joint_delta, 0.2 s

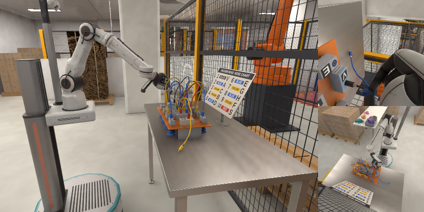R joints 31 23 106 -82 -65 9, 714 -159 1085, 81 -10 -57, 10 99 -2, 0, tips 27 51 154, 25 81 158, 10 64 89, -15 62 79, -31 60 72. Torso joints 588. Base. Camera 205 -1385 1368, 31 91 -28, 95 -32 -1

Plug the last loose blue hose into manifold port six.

R482470580631610336500t501515492i504482489m500500500r500500500l501500500 B500500500
